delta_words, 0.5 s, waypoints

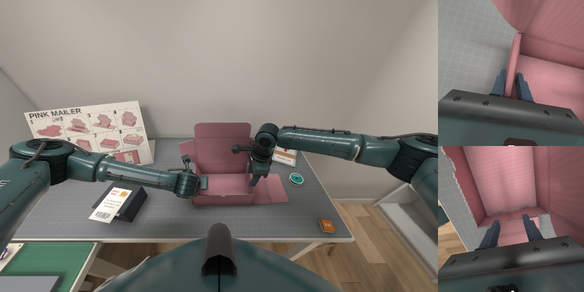R 129 476 346, -7 100 1, -4 -2 100, 49. L -92 524 352, 0 82 58, 100 -1 1, 22. Base. Head 0 42. Camera 1407, 0 67 74, 100 0 0

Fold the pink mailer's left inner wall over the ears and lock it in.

R right 1 down 11 near 2 tipaway 0 open 1 L left 5 up 1 away 1 tipaway 0 close 10 B500500500 E500500
